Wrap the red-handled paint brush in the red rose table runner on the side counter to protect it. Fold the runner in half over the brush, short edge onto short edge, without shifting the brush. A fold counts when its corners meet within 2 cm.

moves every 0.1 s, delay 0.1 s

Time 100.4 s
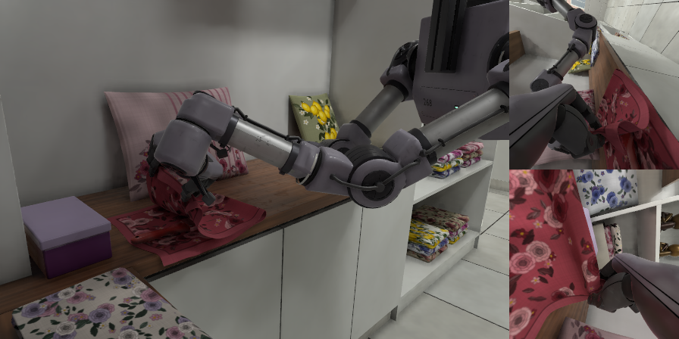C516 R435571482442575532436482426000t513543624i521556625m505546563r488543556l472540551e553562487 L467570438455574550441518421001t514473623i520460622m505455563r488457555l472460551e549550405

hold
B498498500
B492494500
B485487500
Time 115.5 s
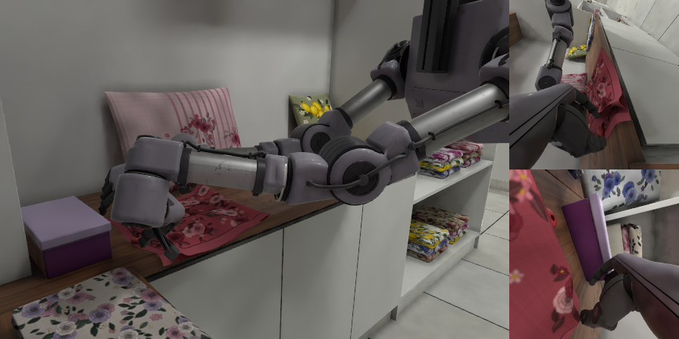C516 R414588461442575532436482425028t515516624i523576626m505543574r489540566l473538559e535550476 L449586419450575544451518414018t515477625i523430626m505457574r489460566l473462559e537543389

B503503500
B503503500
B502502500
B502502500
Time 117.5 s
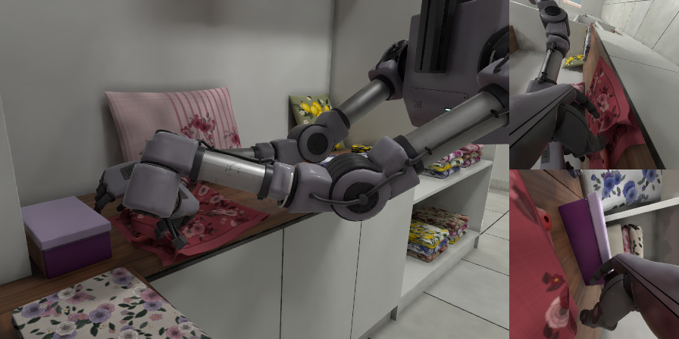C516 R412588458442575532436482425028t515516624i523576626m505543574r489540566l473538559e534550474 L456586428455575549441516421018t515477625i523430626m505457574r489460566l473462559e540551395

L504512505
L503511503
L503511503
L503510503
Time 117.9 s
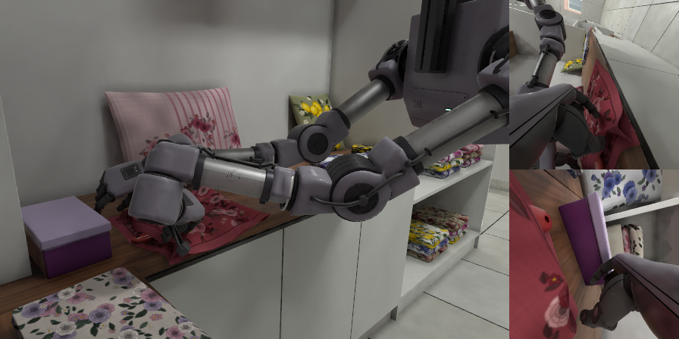C516 R412588458442575532436482425028t515516624i523576626m505543574r489540566l473538559e534550474 L458591431457574551439517423018t515477624i523430626m505457574r489460566l473462559e541553396

L502507502
L501505501
hold
hold
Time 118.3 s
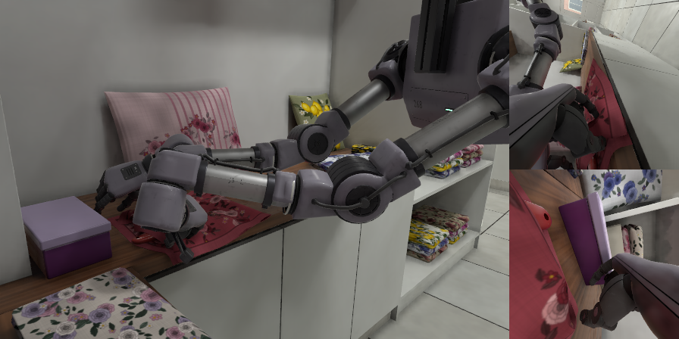C516 R412588458442575532436482425028t515516624i523576626m505543574r489540566l473538559e534550474 L459594432457575551439517423018t515477624i523430626m505457574r489460566l473462559e542553397

hold
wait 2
R503497502501501499500 L500499501t502500500
R506495504502502498500 L501496500
R512496506 L501492499
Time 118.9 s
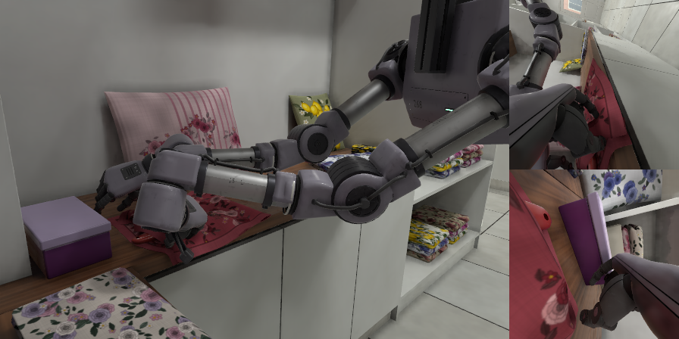C516 R413587459442575532436483425028t515516624i523576626m505543574r489540566l473538559e534550474 L459594432457575551439517423018t515477624i523430626m505457574r489460566l473462559e542554397

R517498510 L502490498
R519502512501500500500 L503489498t499500500
R517504512 L505489497
R513507509 L504490495
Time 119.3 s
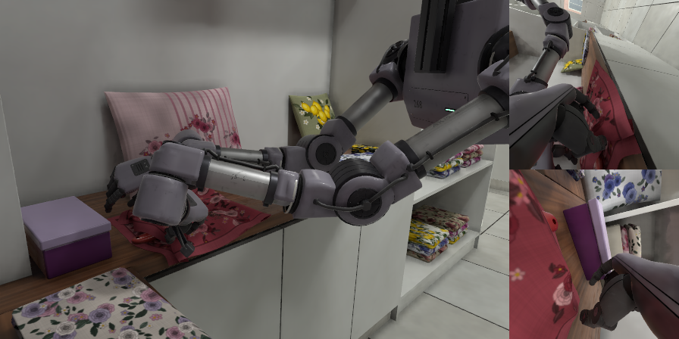C516 R419586462443575534435484426028t515516624i523576626m505543574r489540566l473538559e540557473 L460590431457575551439517423018t516477624i523430626m505457574r489460566l473462559e543555397

R509509506 L504491493
R505512503500500500500 L503493492
R503512502499499500500 L503495493
R501510501 L502498496
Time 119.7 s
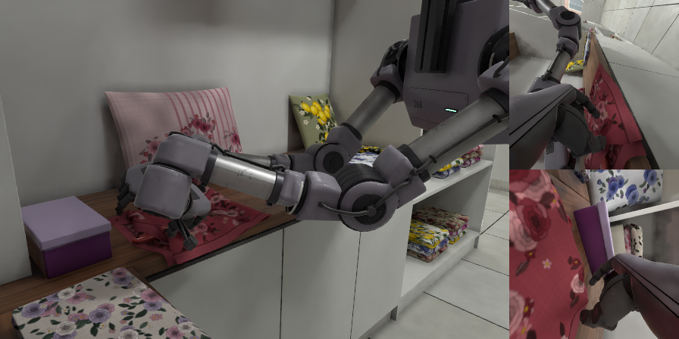C516 R423590465443575534435485426028t515516624i523576626m505543574r489540566l473538559e544562474 L462586429457575550439517423018t515477624i523430626m505457574r489460566l473462559e544557395

R500507500
R500505499
R500503500
R500502500
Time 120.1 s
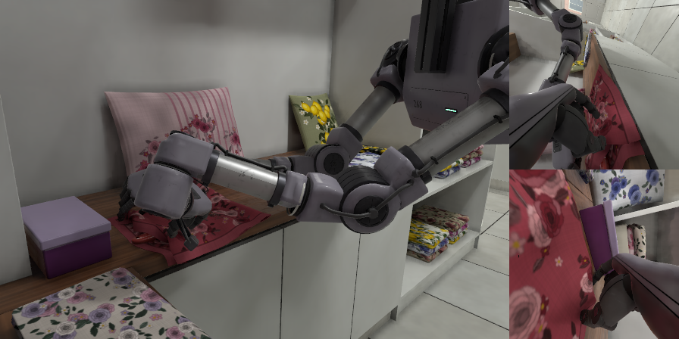C516 R423593465443575533435484425028t515516624i523576626m505543574r489540566l473538559e545563475 L462586428457575551439517423018t515477624i523430626m505457574r489460566l473462559e544557395

hold
hold
R500499499504503496500 L491500500496496502500t500499500i500502500
R500497498508506492500t501501500 L480500500492492504500t500495500i500506500
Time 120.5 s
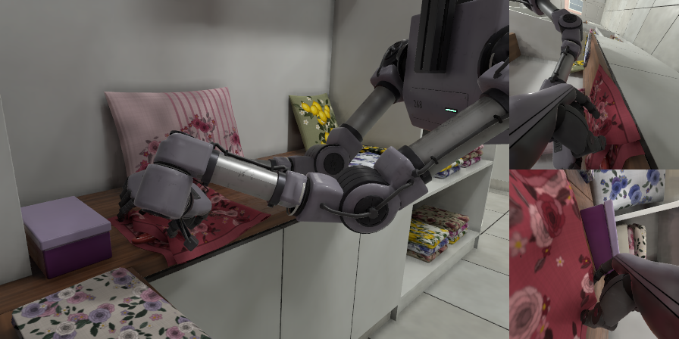C516 R423594465443575534435485425028t514517624i523576626m505543574r489540566l473538559e545563475 L462586428456575550439517422018t515477624i523430626m505457574r489460566l473462559e544557395

R499495498509505491500 L469502498490490506500t500492500
R500495500509502492500 L465505494490490506500t500490500i500506500
R501497500508500492500 L471511494492492505500t500496500i499506500
R502498500507500494500 L481514496494495503500t500496500i500505500
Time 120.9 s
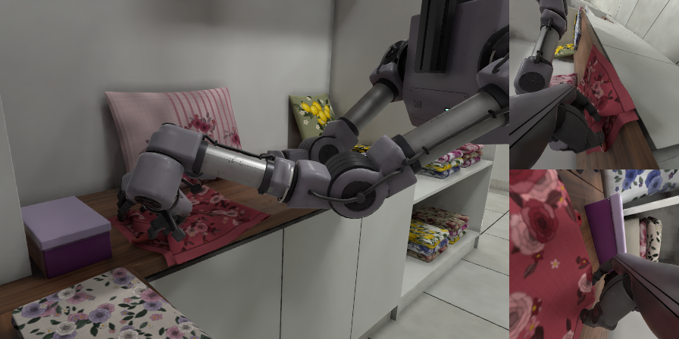C516 R424592465455576546430502428027t515517624i523576626m505543574r489540566l473538559e540557472 L449587426445577534450502414006t515468624i522437626m505457574r489460566l473462559e540552398

R502500501504500496500 L490514498t500497499i499505498
R502502501 L496512500499499501500t500491497i499510496m500500498r500500498l500500498
R501503501 L500510500t500501500i500501500m500499500r500500501l500500501
R501503501 L501508500t501497500i500503500r500500499l500500499
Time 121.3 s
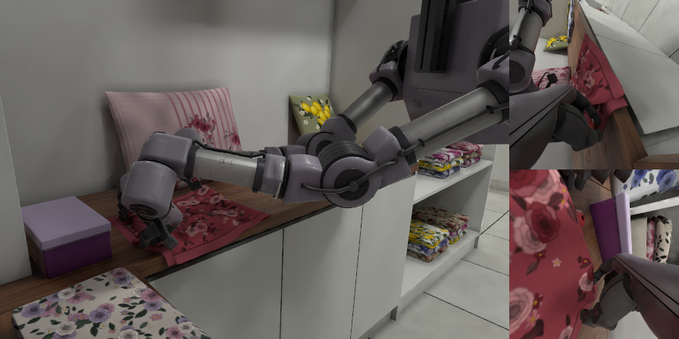C516 R425592465459576550431509429027t515517624i523576626m505543574r489540566l473538559e538554471 L445593425443577529452498412000t515462623i521446623m505457573r489460565l473462559e537547398

Lt501493498i500507498m500500498r500500498l500499498
Lt500502501i500497501m500500501r500500501l500500501
Li500494502l500500501
Ri500500499 Lr500500502
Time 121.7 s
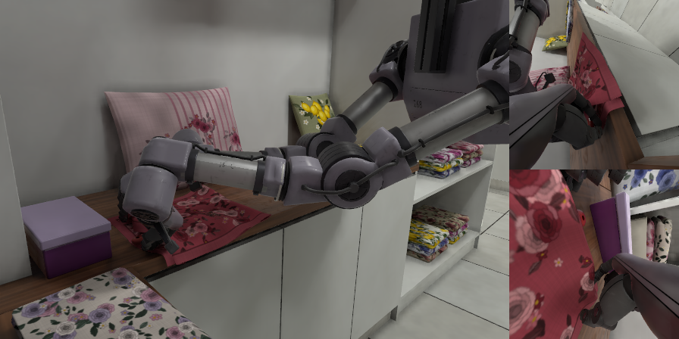C516 R425592466458576550431509428027t515517624i523576626m505543574r489540566l473538559e539555471 L445594425442576529452498412000t515462623i521448624m505456573r489460565l473462559e538548398

Li501493502
Li501493502
R500502501 Li501493502
R497501501 Li501493502
R494501503i500500501 Li501493502
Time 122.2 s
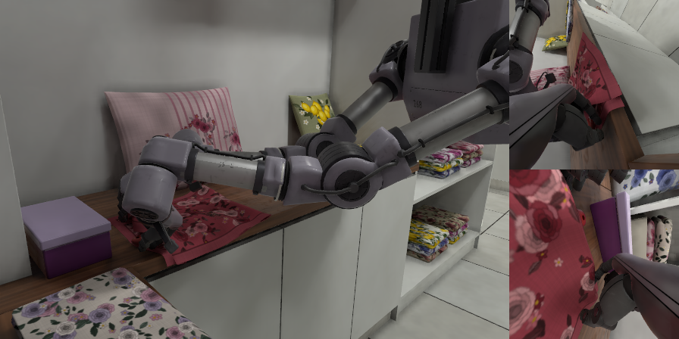C516 R424593466459576550431509429027t515517624i523576625m505543574r489540566l473538559e538555471 L445594425442576529452497412001t515466625i521444625m505456575r489460566l473462559e538548398

R492501504
R491501505 Li501493502
R490501504
R491501504 Li501493501
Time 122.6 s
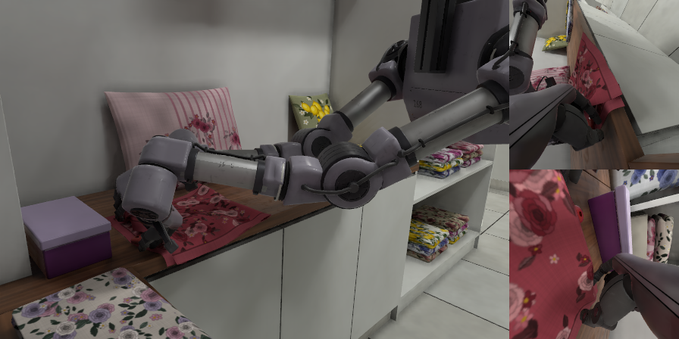C516 R421593467459576550431509428026t515517624i523574625m505543574r489540566l473538559e535552473 L445594425442576529452497412002t515466625i521442626m505456575r489460566l473462559e538548398

R495501503i500503501
hold
Ri500503500
Ri500503500
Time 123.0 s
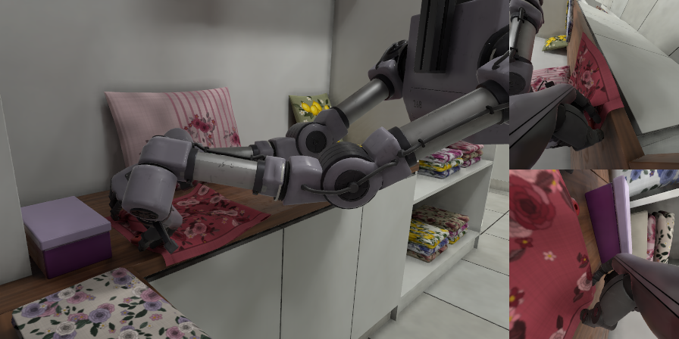C516 R419592468459576550431509428027t515517624i523575626m505543574r489540566l473538559e533549474 L445594425442576529452497412003t515466625i522440625m505456575r489460566l473462559e538548398

hold
Ri500504500
R501502501498499502500
R501503502494498505500 Li500496502
R502504503491499508500
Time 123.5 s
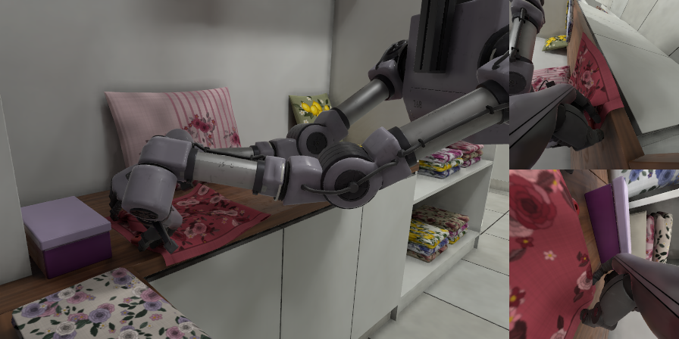C516 R419593468457576548431506428027t515517624i523576625m505543574r489540566l473538559e533550474 L445594425442576529452497412003t515466625i522440625m505456575r489460566l473462559e538548398

R503505502490502511500
R503504501492504509500
Rt500499500
hold
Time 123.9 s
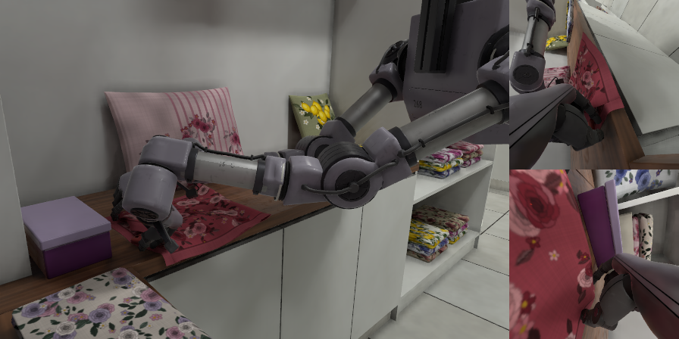C516 R419594468448576540430489430028t514518624i523578626m505543574r489540566l473538559e539557476 L445594425442576529452498412002t515466625i521441626m505456575r489460566l473462559e538548398

Ri500500501
Rt501498500i500501500
R500502499499503500500t501493500i500504500
R498502499500507500500t502489500i501508499 Li500496501
R496501499500510499500t502489500i501508500
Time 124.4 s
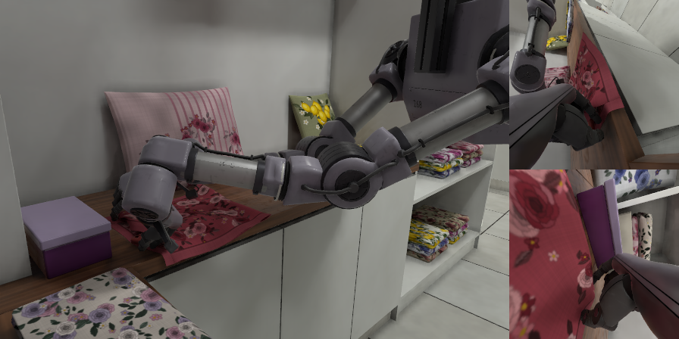C516 R419594468449576541429489431029t514517624i523579626m505543574r489540566l473538559e539557475 L445594425442576529452498412002t515466625i521441626m505456575r489460566l473462559e538548398

R496501500500512499500t502490500i500506500
R496502501500513499500t503492500i500500501 Li500496500
R495502500501513500500i500497500
R496501501500512500500t503496500
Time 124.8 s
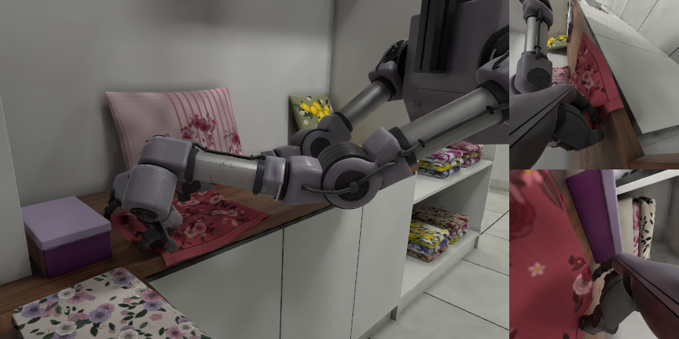C516 R417594468457576549418490443042t514507624i524587626m505543574r489540566l473538559e535552474 L445594425442576529452498412002t515466625i521441626m505456575r489460566l473462559e538548398

R498501502500511500500
R499501502500508500500t503500501 Li500497501
Rt503501501
hold
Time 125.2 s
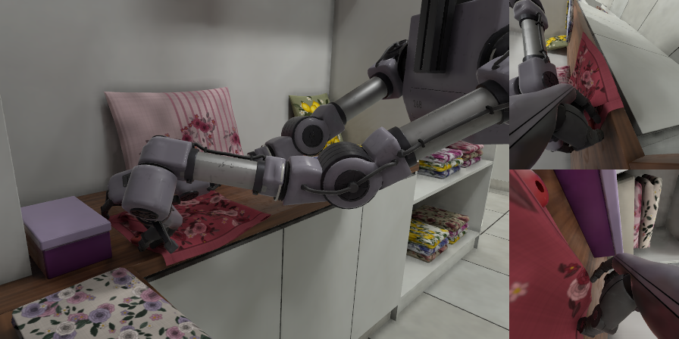C516 R416594469465576555411491456043t515505624i524583626m505543574r489540566l473538559e530545474 L445594425442576529452498412003t515466625i522441625m505456575r489460566l473462559e538548398

R502502500t503502500
Rt503503500
Rt503503500 Li500497502
R502502499499497502500t501500500i500497500
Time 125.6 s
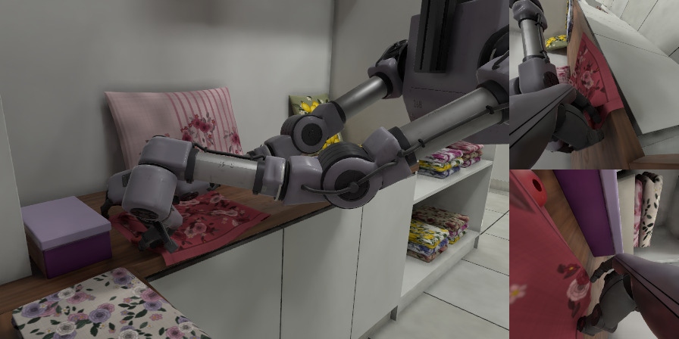C516 R416594469466576555410491456042t515506624i524583626m505543574r489540566l473538559e530544474 L445594425442576529452498412002t515466625i522441625m505456575r489460566l473462559e538548398

R506501499497491505500t500504500i499495500
R509500500496485506500 Li500497501
R510500501497483505500
R508501501499483503500t502503500 Li500497500
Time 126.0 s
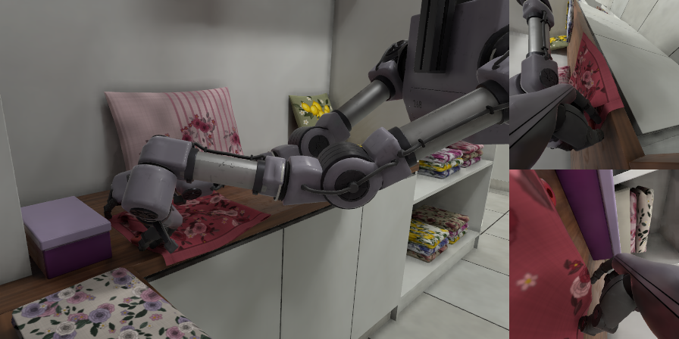C516 R417594468456576549417486447038t513508624i523579626m505543574r489540566l473538559e536553474 L445594425442576529452498412002t515466625i521441626m505456575r489460566l473462559e538548398

R506501500500483501500t502503500
R504502499502488498500t501503500
R500504499505498493500t502501500i500496499
R498504499506505492500t501500500i500500499
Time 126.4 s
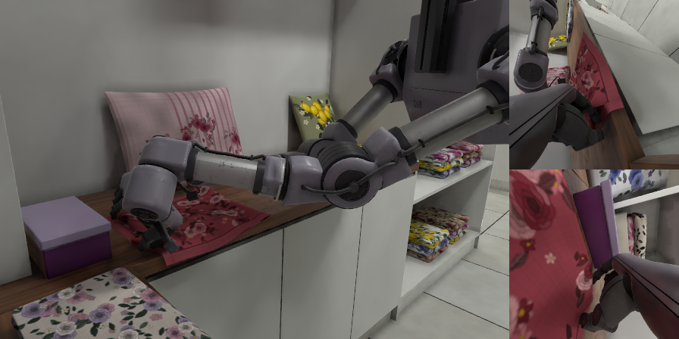C516 R419594468446575539430485430033t514513624i523579626m505543574r489540566l473538559e540559476 L445594425442576529452498412002t515466625i521442625m505456575r489460566l473462559e538548398

R498503499504505495500t502501500i500501500
hold
Ri500503501
R501503501500500499500i500504501
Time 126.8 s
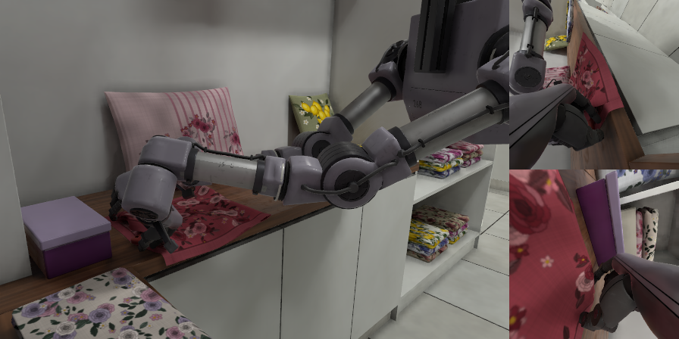C516 R418594468453576545426494433031t515513624i523576625m505543574r489540566l473538559e537555474 L445594425442576529452498412002t515466625i522441626m505456575r489460566l473462559e538548398

hold
hold
Ri501504501
R500504501500504500500t500497501i501508501
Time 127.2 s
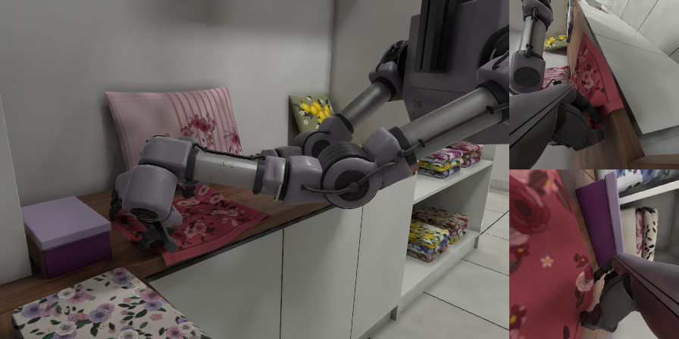C516 R418594468453576545426494433031t515514624i523577625m505543574r489540566l473538559e537555474 L445594425442576529452498412002t515466625i521441625m505456575r489460566l473462559e538548398

R498504501500507500500t500493500i501513500
R497504501500509500500i501513500
R496503501501510499500t500494500i501513500
R496503500501510499500i501510499
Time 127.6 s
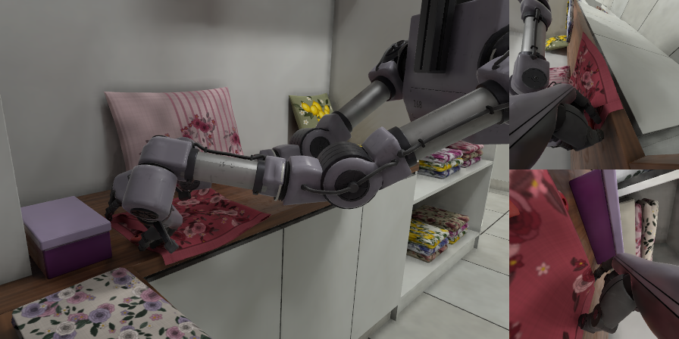C516 R417594468457576548420493440040t515509624i524585626m505543574r489540566l473538559e535552474 L445594425442576529452498412002t515466625i521441625m505456575r489460566l473462559e538548398

R496503501501510499500
R497503502500511499500t500505500i500500499 Li500498501
R497503503500510500500t501511500i499492501m500500498r500500498l500500498
R498503503500509500500t501514499i499488501m500500497r500500497
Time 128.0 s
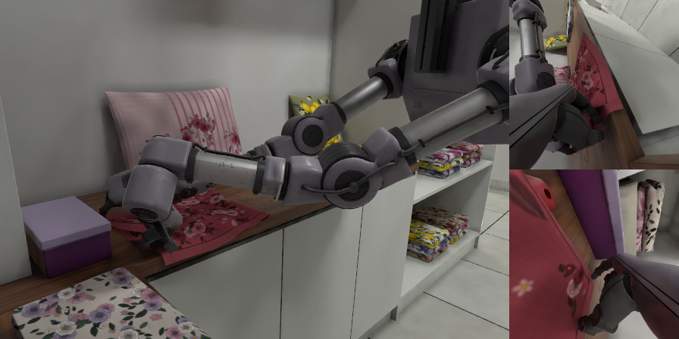C516 R416594468465577554412494453044t514508624i525591625m505543574r489540566l473538559e530545473 L445594425442576529452498412002t515466625i521441626m505456575r489460566l473462559e538548398

R500502503500507500500i499489501m500500497l500500497
Rm500500497r500500497
R502503502t501503500i500495500m500500497r500500497l500500498
R502503502501501499500t500490501i500500499m500500504r500500503l500500503
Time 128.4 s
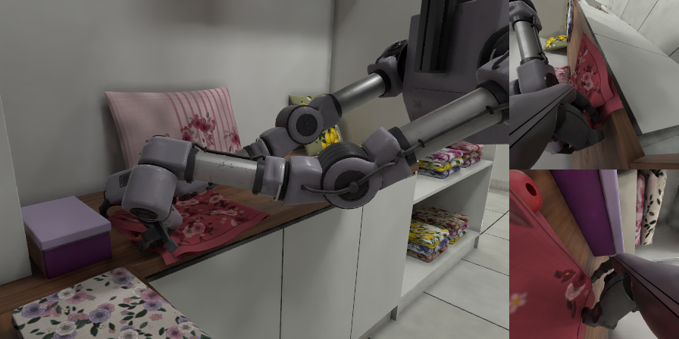C516 R415594469469576557409493459027t515520623i524582626m505543570r489540562l473538556e527538474 L445594425442576529452498412002t515466625i521441626m505456575r489460566l473462559e538548398

R502503502t500487501i500504500
Rt500487500
R502503502500500499500t500491500i500505500r500500502
Rt500493500
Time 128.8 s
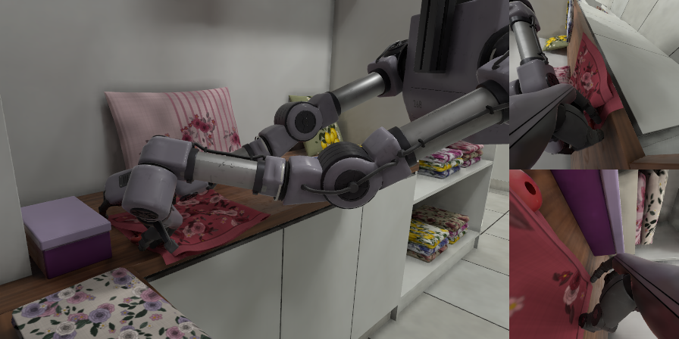C516 R415594469469576557409493460039t515509624i524583626m505543574r489540565l473538559e526537474 L445594425442576529452498412002t515466625i521442626m505456575r489460566l473462559e538548398

R502503501i500505500
hold
Rt501498500
L502497500501498500500t500503500i501493500
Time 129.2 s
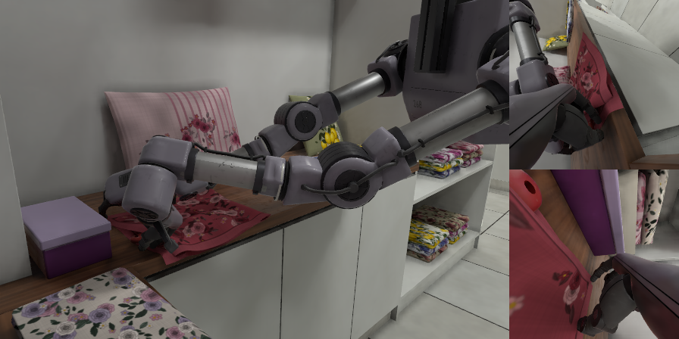C516 R415594469469576557409494460044t514505624i524585626m505543574r489540566l473538559e526537474 L445594425442576529452498412002t515466625i521442626m505456575r489460566l473462559e538548398

L503490498503496500500t500507500i501489500
Rt501500500 L510483491505497505500t500510500i501488500
L520480482506499511500t500511500i501491500
Rt501501500 L533486479507500515500t500511500i501492500
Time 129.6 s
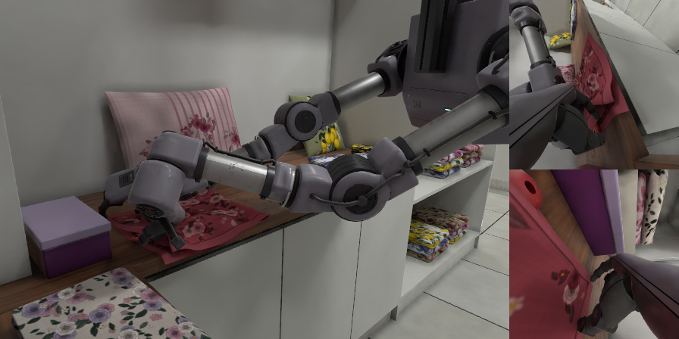C516 R415594469469576557409494460044t515505624i524585626m505543574r489540566l473538559e526537474 L447589423438572530456500410015t515474625i523430626m505456575r489460566l473462559e541553397

Ri500504499 L542494480509500517500t500508500
L544504485509500517500
L543511489508501517500
Rt502501500i500502500 L534515495508501516500
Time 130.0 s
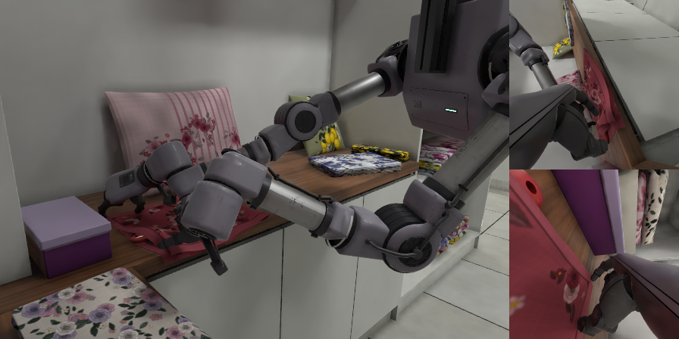C516 R415594469470576557409494460044t514507624i524587625m505543574r489540566l473538559e526536474 L462586415424553537457500410028t515483625i523424626m505456575r489460566l473462559e561573391

L527520499508501516500
L516520501507500514500
Rt502501500i500500501 L507519501506500513500
L502513500505500509500
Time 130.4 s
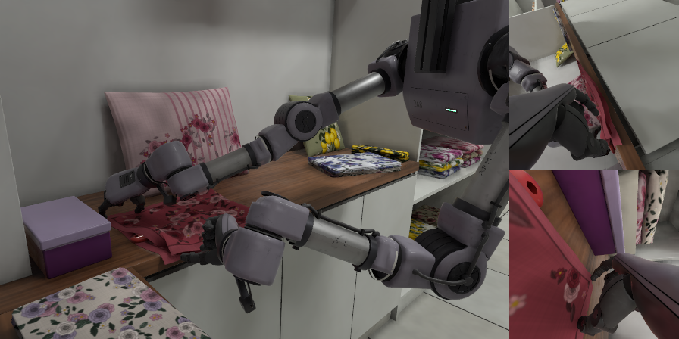C516 R415594469470576557409494460043t515507624i524587625m505543574r489540566l473538559e526536474 L471593415415532541456500410028t515483625i523424626m505456575r489460566l473462559e578582386

hold
L500501500
Ri500500499
hold
L496504502500500501500
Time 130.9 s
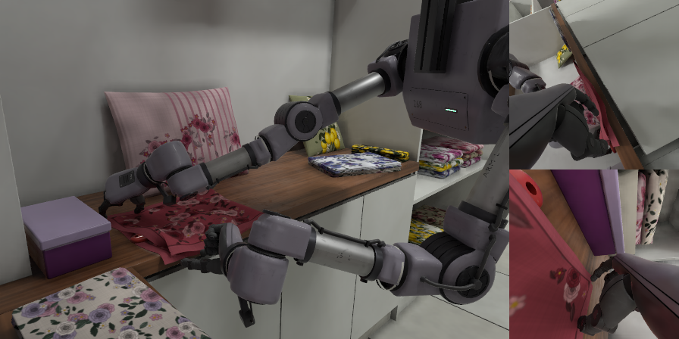C516 R415594469469576557409494460043t515507624i524586626m505543574r489540566l473538559e526536474 L471595415413525543456500410028t515483625i523424626m505456575r489460566l473462559e581583385

Ri500499501 L490508504501500503500
L485508506502500503500
L483506506501500503500
L484502506
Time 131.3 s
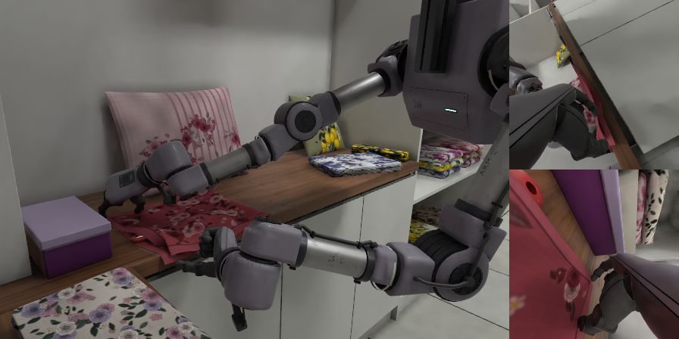C516 R415594469470576557409494460042t515507624i524586626m505543574r489540566l473538559e526536474 L468597417413522543456500410028t515483625i523424626m505456575r489460566l473462559e578582385

Ri500499500 L487501506
L491497505
L493493505
Rt502501500 L494490504
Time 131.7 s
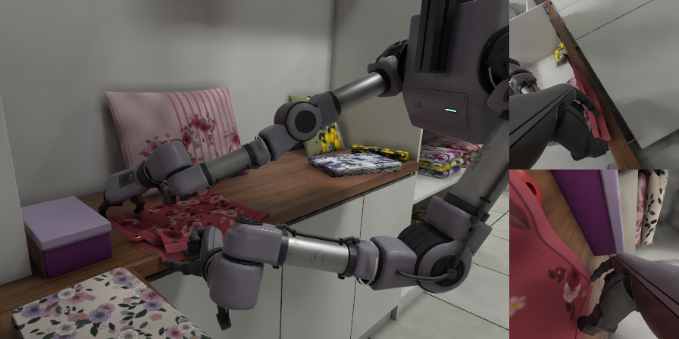C516 R415594469469576557409494460042t515507624i524586626m505543574r489540566l473538559e526536474 L462597419412521543456500410028t515483625i523424626m505456575r489460566l473462559e572579387

L494489505
Rt502502500 L494486504500500499500
L493485504
L495490502500500499500
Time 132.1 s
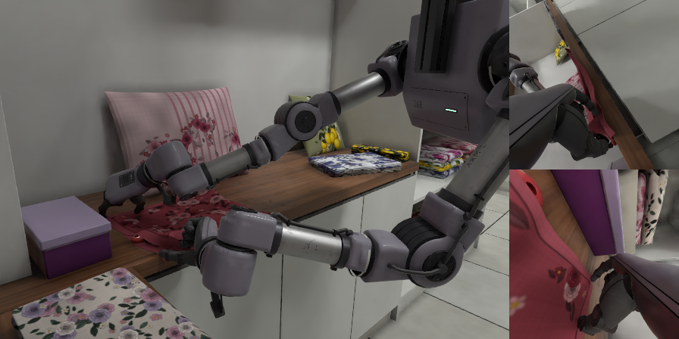C516 R415594469469576557409494460042t515508624i524586626m505543574r489540566l473538559e526536474 L459592421412521543456500410028t515483625i523424626m505456575r489460566l473462559e569578389

hold
Rt501502500i500499500
L501500500
hold
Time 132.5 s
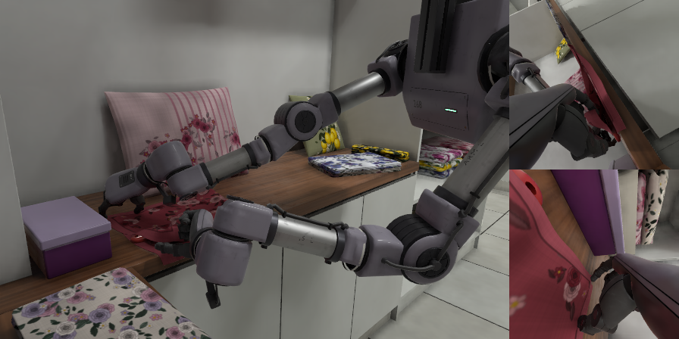C516 R415594469469576557409494460041t515508624i524586626m505543574r489540566l473538559e526536474 L458590422412522543456500410028t515483625i523424626m505456575r489460566l473462559e568577390

Ri500498500 L501500500
hold
L502501500
Rt501502500
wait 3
L499501498499499499500t500497500i500502500
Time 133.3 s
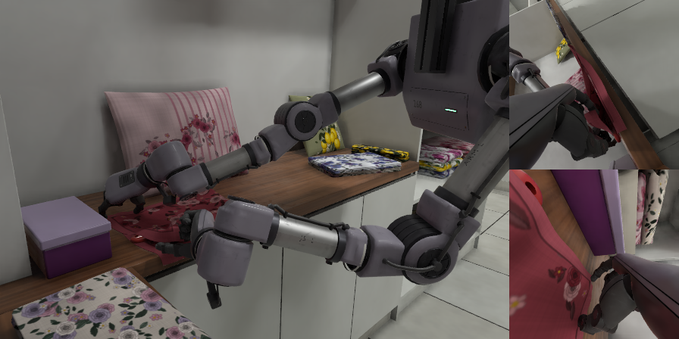C516 R415594469469576557409494460040t515509624i524586626m505543574r489540566l473538559e526536474 L458590422412522543456500410028t515483625i523424626m505456575r489460566l473462559e568577390

L498501496499498498500t500493500i500505500
L496502495499497497500t500490500i499509500
L496503493498496496500t500489500i499510500
L496504493498495495500t500493500i499508500
